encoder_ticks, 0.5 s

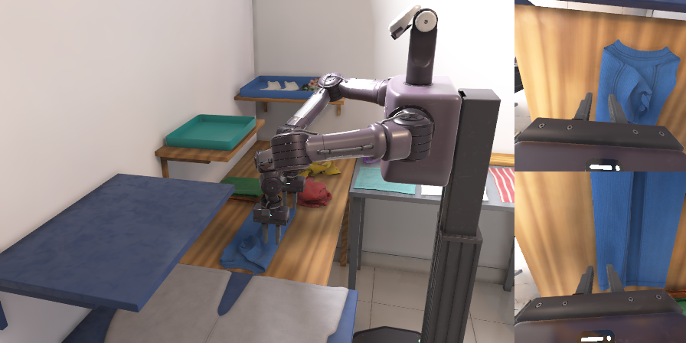R joints 91 30 -118 96 -63 -2 -114, 462 -138 850, 0 0 -100, 100 -1 0, 24. L joints 89 27 -115 93 -65 -2 65, 467 114 850, 0 0 -100, 100 -1 0, 30. Torso joints 768. Base. Camera 138 1322 1624, 27 -88 -39, -96 -28 -3
3087,2394,709,3144,1330,2023,747,24,3062,2356,744,3109,1309,2023,2790,30,768,0,0,2048

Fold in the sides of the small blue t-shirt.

3027,2367,684,3083,1384,1997,718,24,3008,2324,713,3040,1366,2004,2758,24,772,0,0,2048
